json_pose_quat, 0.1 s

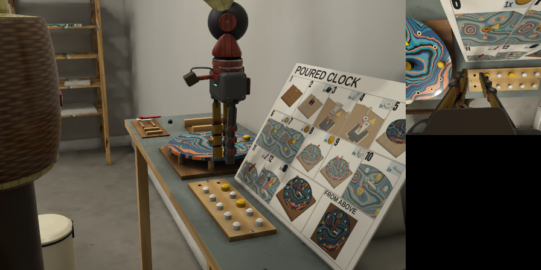R 537 -201 80, 0 1 -100, -1 -100 -1, 31. Base. Camera 200 -1029 369, 31 91 -27, 95 -32 -1
{"arm": {"position": [0.537, -0.201, 0.080], "rotation": [0.004, -1.000, 0.006, 0.000], "gripper": 0.031}, "base": [0.000, 0.000, 0.000]}

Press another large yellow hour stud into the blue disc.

{"arm": {"position": [0.525, -0.233, 0.067], "rotation": [0.002, -1.000, 0.006, 0.000]}}
